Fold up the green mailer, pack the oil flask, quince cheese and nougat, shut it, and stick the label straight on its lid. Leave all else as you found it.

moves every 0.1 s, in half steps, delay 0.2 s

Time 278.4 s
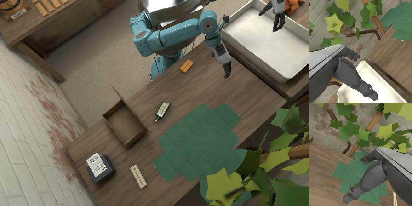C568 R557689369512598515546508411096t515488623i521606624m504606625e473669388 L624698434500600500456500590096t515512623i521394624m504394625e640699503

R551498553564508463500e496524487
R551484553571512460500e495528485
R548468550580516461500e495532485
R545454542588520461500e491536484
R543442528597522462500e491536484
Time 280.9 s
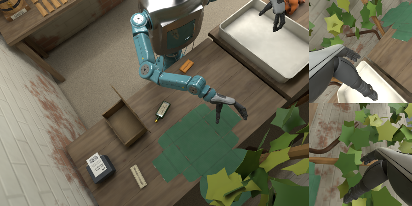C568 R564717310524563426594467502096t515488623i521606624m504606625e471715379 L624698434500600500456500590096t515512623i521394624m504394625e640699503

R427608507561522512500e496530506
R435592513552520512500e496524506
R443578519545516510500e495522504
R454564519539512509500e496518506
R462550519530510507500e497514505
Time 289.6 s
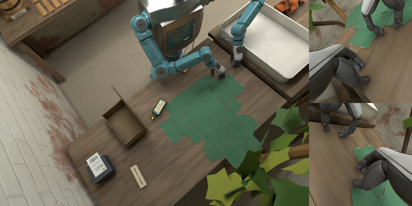C568 R575783408499600500589501454027t514526624i521568625m504569625e486760410 L605783430499600501479499598029t515475624i521432626m504431625e638717514

R523508532i501503501e521484500 L525508532
L511508513t499501500
Ri501504501 Lt495505501i500499500
R502500499500500500500 L502502499500500500500t494506501
Ri500504501m501501501 Lt493507501i500499500
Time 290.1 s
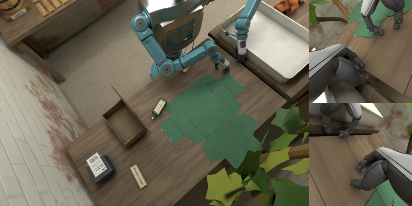C568 R582783417499600501589501454029t515524624i521567625m504569625e493755408 L611783439499600500478499598024t519471624i521432626m504431625e637713525

Ri500504501 Lt493508501i500499500
Ri500502500 Lt493508500i500499500
Ri500501500m500500499 Lt493508500
R501502502 L506502504t493508500
R505506509e506494498 L513504513502500499500t493509500
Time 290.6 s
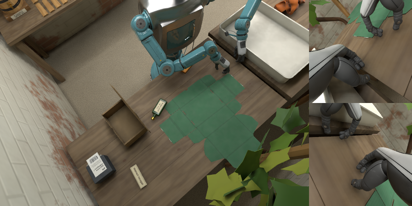C568 R582783417499600501589501454031t515524624i521571626m505570626e493755408 L611783438499600500478500598027t517473624i521431626m504431625e637713525

R511510520501500502500i500499500e511486494 L523508524504498499500t492509500
R515512527e519480494 L530510534t491511501
R518510530501498504500e522476495 L534510539t487514501
R511490515e517464480 L532494534t482519502
R498462492501498502500e505448458 L529472524t480525503
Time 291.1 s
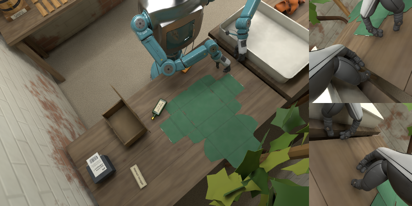C568 R584783420500600501589501454030t515524624i521568625m505570625e495752407 L612783441499600501478499597018t526464622i521431626m504431625e636712528

R485456461497498499500e481446443 L528468503501500497500t478528503
R473478435497498497500e457466445 L529476480499500496500t473528501m499506498
R468496420e443486455 L524488458496500495500t483514499m498509498
R466500414499498496500e440494463 L514494445495502497500t492503499m498505499
R464500415499498496500 L504498442496504499500t500496500m499500500
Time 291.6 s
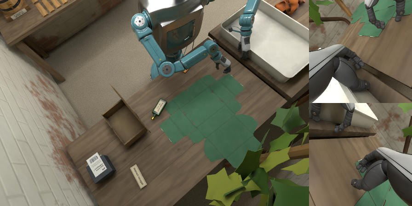C568 R581777412500600499590500456030t515524624i521570626m505570625e493741397 L617777440499600500478499598043t506489624i521431626m505430625e636709531

R463500418499498496500 L503500444496502499500t511487501
R465500417499498496500 L505500444495502497500t513487501
R465500417499498496500e446502482 L505498444495502497500t511489500
R464500415499500496500 L505498444494502500500
R465500417499500496500 L505500444494502500500
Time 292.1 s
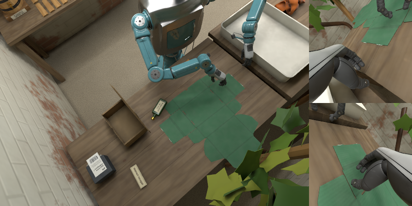C568 R572777389504600498590496457030t515524624i521570626m505570625e477740388 L618777425501600496481504598034t511480625i521431626m504431625e638713518

R465498417498498494500 L503500444495502497500
R463500418 L503500444495502497500
R463500418497498497500 L505500444496504499500
R465500417497498497500 L505500446496504499500
R465500417499500496500 L504500446496502499500
